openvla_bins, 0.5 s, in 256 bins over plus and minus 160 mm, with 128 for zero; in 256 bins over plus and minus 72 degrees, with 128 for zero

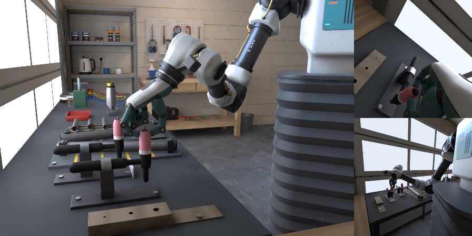R -75 46 662, 0 98 19, -96 5 -27, 11, tips 17 28 107, 18 65 108, 7 45 63, -10 42 56, -22 41 51. Base. Camera 320, 0 -98 -20

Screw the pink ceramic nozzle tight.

128 127 127 127 130 128 0 128 128 128 128 128 128 128 128 128 128 128 128 128 128 128 128 128 128
